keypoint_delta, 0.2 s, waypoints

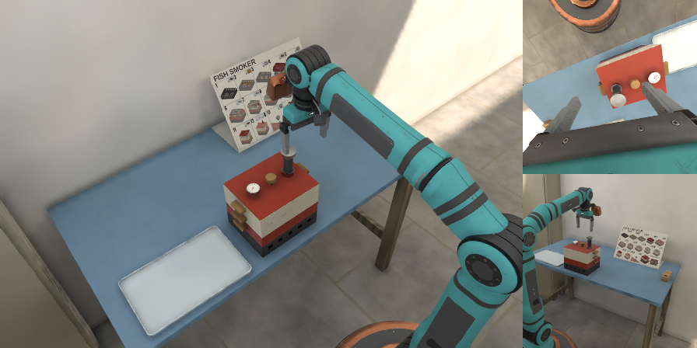R 88 777 878, 0 100 0, -86 0 -51, 110. Base. Camera 1933, -2 72 70, 100 3 0

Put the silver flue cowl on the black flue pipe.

R503499496501499499501500499 B500500500
